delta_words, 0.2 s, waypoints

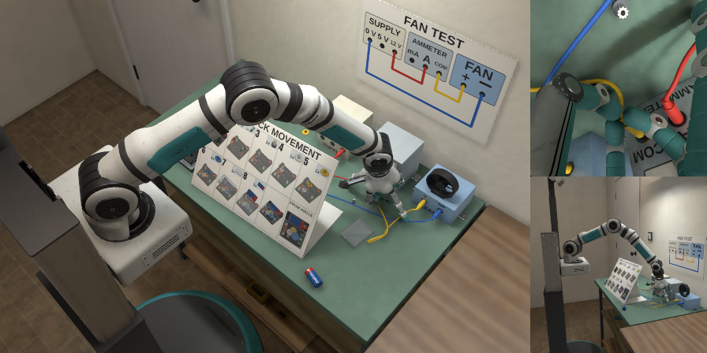R 252 1221 900, 18 96 20, 65 -27 71, 5, tips 0 -9 131, 93 -30 143, 9 7 132, -9 7 132, -102 -33 139. Base. Camera 2051, -5 78 62, 100 6 0

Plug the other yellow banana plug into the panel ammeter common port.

R right 3 up 2 away 2 tipright 1 close 5t500501499i501500499m496501499r504501499l500500500 B500500500
